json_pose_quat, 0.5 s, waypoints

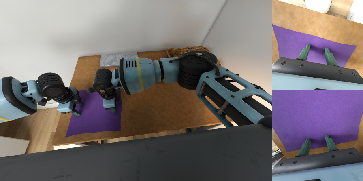R 433 83 13, -1 1 -100, 100 -1 -1, 49. L 438 269 13, 1 1 -100, 100 0 1, 49. Base. Head -7 56. Camera 188 -9 506, 55 -7 -83, -12 -99 0
{"right": {"position": [0.433, 0.083, 0.013], "rotation": [0.005, -0.711, -0.703, 0.000], "gripper": 0.049}, "left": {"position": [0.438, 0.269, 0.013], "rotation": [0.001, -0.707, -0.707, -0.006], "gripper": 0.049}, "base": [0.000, 0.000, 0.000], "head": [-0.119, 0.979]}

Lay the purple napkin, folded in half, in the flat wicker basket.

{"right": {"position": [0.432, 0.084, 0.009], "rotation": [0.006, -0.711, -0.703, 0.001], "gripper": 0.046}, "left": {"position": [0.438, 0.269, 0.009], "rotation": [0.002, -0.708, -0.707, -0.005], "gripper": 0.046}}
